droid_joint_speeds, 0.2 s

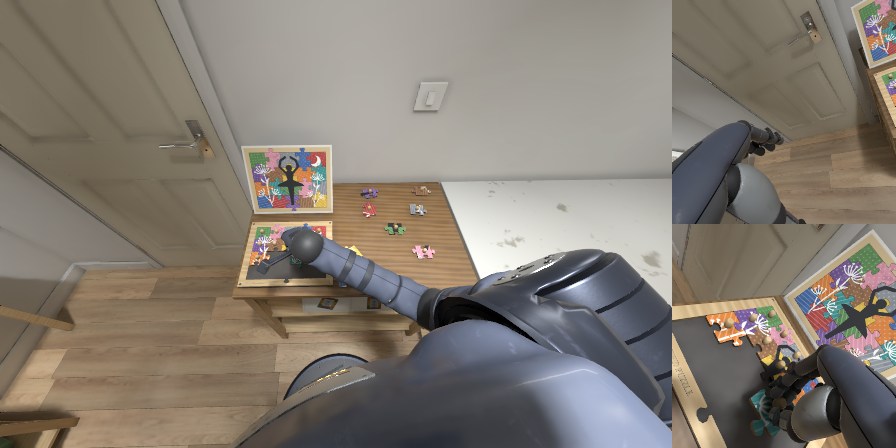R joints 11 13 -38 109 -5 -81 36, 473 -73 70, -1 -4 -100, 100 8 -1, 7, tips 14 36 125, 24 57 125, 6 59 125, -10 40 65, -21 39 58. L joints 48 117 -36 143 89 -55 42, 351 356 385, 0 0 -100, -100 0 0, 96, tips 15 12 123, 21 -106 124, 4 -106 125, -13 -107 122, -28 -104 102. Torso joints 795. Base. Head -26 54. Camera 116 -31 697, 53 -26 -81, -44 -90 0

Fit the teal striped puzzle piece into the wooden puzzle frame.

[0.75, -0.25, -0.60, -0.82, 0.13, 0.08, 0.44, 0.95, 0.000, 0.000, 0.000, 0.000, 0.000, 0.000, 0.000, 0.000, 0.000, 0.000, 0.000, 0.000, 0.000, 0.000, 0.000, 0.00, -0.01, 0.01, 0.00, 0.00, -0.01, 0.01, 0.00, 0.000, 0.000, 0.000, 0.000, 0.000, 0.000, 0.000, 0.000, 0.000, 0.000, 0.000, 0.000, 0.000, 0.000, 0.000, -0.001, 0.000, 0.000, 0.00, 0.00, 0.00]
